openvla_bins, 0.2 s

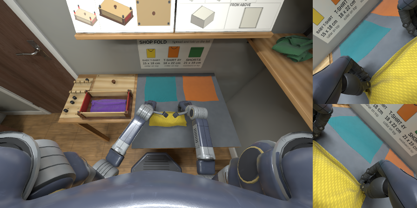R 170 54 785, 0 49 87, -17 -86 49, 0, tips 14 44 124, 23 53 125, 1 50 127, -13 47 121, -28 49 110. L -23 53 785, 0 50 87, -18 85 -49, 0, tips 15 -39 125, 21 -50 126, 4 -48 126, -12 -47 122, -28 -49 109. Base. Head 0 60. Camera 724, 0 -50 -87

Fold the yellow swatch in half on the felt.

128 129 127 128 128 128 0 125 106 140 129 139 133 127 137 131 128 133 128 128 132 128 127 128 129 128 128 128 0 125 149 141 129 113 135 127 118 132 128 123 128 128 124 128 128 128 128 128 128
